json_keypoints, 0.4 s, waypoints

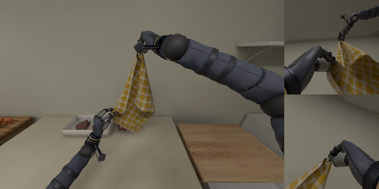R 645 7 1506, 79 36 -50, 46 21 86, 0, tips 13 52 120, 21 56 125, 4 58 126, -13 51 122, -27 53 110. L 576 154 1191, 76 -61 21, 17 -12 -98, 0, tips 14 -57 117, 26 -48 123, 2 -60 126, -13 -51 122, -28 -53 109. Base. Head 0 25. Camera 142 -1 1509, 91 0 -42, 0 -100 0
{"right": {"points": [550.2, -35.7, 1566.1, 640.1, 4.9, 1497.0, 649.3, 9.0, 1514.3], "thumb": [13.0, 51.7, 119.7], "index": [20.5, 55.9, 125.1], "middle": [3.7, 57.8, 125.7], "ring": [-12.5, 50.7, 121.5], "little": [-27.5, 53.3, 109.6]}, "left": {"points": [484.0, 226.8, 1165.9, 577.5, 152.6, 1181.4, 574.1, 155.0, 1201.0], "thumb": [14.1, -56.7, 117.4], "index": [26.4, -48.0, 122.6], "middle": [2.3, -59.7, 126.1], "ring": [-12.6, -51.1, 121.6], "little": [-27.8, -53.2, 109.3]}, "base": [0.0, 0.0, 0.000], "head": [-0.001, 0.438]}

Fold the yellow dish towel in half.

{"right": {"points": [548.3, -53.4, 1510.4, 639.5, -24.7, 1437.2, 649.8, -21.4, 1454.1], "thumb": [19.9, 75.9, 104.4], "index": [19.6, 35.6, 114.8], "middle": [4.5, 45.6, 119.9], "ring": [-12.5, 51.6, 121.5], "little": [-27.5, 53.2, 109.6]}, "left": {"points": [511.8, 309.3, 1203.4, 595.9, 224.0, 1191.2, 596.0, 223.5, 1211.2], "thumb": [19.9, -75.3, 105.1], "index": [20.1, -37.4, 117.1], "middle": [4.9, -46.5, 119.8], "ring": [-12.6, -52.0, 121.7]}, "base": [-0.4, 0.0, 0.000], "head": [-0.001, 0.439]}
